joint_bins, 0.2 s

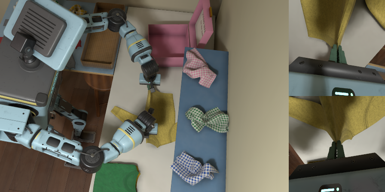R joints 96 18 -96 72 83 -78 -39, 552 -98 881, 0 1 -100, 100 6 0, 4. L joints 97 31 -98 83 82 -76 -33, 537 180 881, 2 0 -100, -100 -6 -2, 4. Torso joints 477. Base. Camera 623 -610 2399, -7 43 -90, 99 13 -1

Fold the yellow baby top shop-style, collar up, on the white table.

134 132 131 137 131 121 132 2 134 131 132 135 131 120 130 0 128 128 128 128
